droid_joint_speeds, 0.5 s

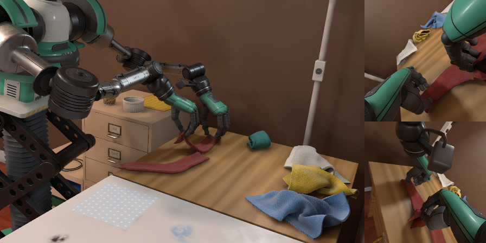R joints 78 21 -87 105 31 -73 68, 494 83 245, 7 2 -100, 93 36 7, 0, tips 16 44 122, 21 58 125, 4 55 124, -12 53 121, -28 54 109. L joints 44 47 -42 102 46 -62 17, 567 192 211, 0 0 -100, -93 37 0, 26, tips 14 -27 124, 21 -67 125, 4 -67 125, -12 -67 122, -29 -70 109. Torso joints 201. Base. Camera 748 -1022 670, -22 92 -33, 97 25 7

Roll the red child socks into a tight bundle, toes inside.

[0.00, 0.00, 0.00, 0.00, 0.00, 0.00, 0.00, 1.00, 0.000, 0.000, 0.000, 0.000, 0.000, 0.000, 0.000, 0.000, 0.000, 0.000, 0.000, 0.000, 0.000, 0.000, 0.000, -0.03, -0.03, -0.02, -0.06, -0.02, 0.05, -0.02, 0.70, 0.000, 0.000, 0.000, 0.000, 0.000, 0.000, 0.000, 0.000, 0.000, 0.000, 0.000, 0.000, 0.000, 0.000, 0.000, 0.000, 0.000, 0.000, 0.000]
